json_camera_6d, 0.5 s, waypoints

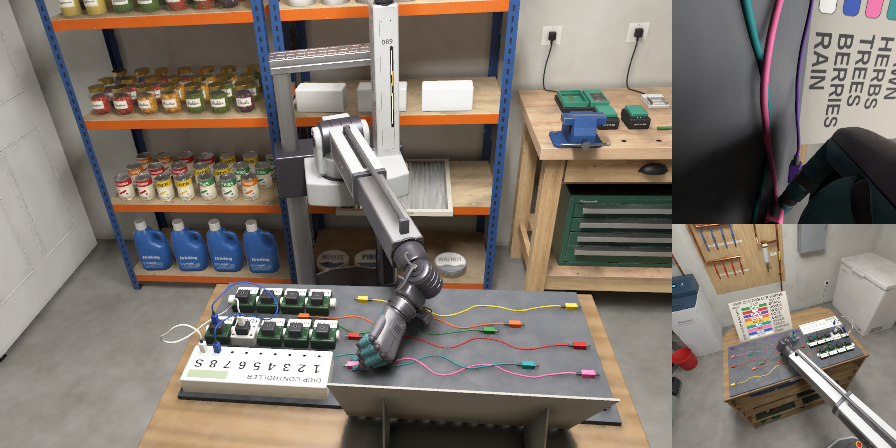R 45 297 1202, -77 53 34, -1 53 -85, 0, tips 15 40 121, 16 61 122, 6 34 81, -8 30 72, -17 30 63. Base. Camera 925, -7 -84 -54
{"arm": {"position": [0.045, 0.297, 1.202], "rotation": [0.634, 0.656, 0.411, -0.006, 0.535, -0.845], "gripper": 0.000, "thumb": [0.015, 0.040, 0.121], "index": [0.016, 0.061, 0.122], "middle": [0.006, 0.034, 0.081], "ring": [-0.008, 0.030, 0.072], "little": [-0.017, 0.030, 0.063]}, "base": [0.000, 0.000, 0.000]}

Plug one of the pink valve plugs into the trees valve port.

{"arm": {"position": [0.043, 0.272, 1.186], "rotation": [0.647, 0.648, 0.402, -0.010, 0.534, -0.845], "gripper": 0.000, "thumb": [0.020, 0.071, 0.103], "index": [0.022, 0.028, 0.107], "middle": [0.007, 0.032, 0.073], "ring": [-0.008, 0.028, 0.065], "little": [-0.016, 0.031, 0.058]}, "base": [0.000, 0.000, 0.000]}
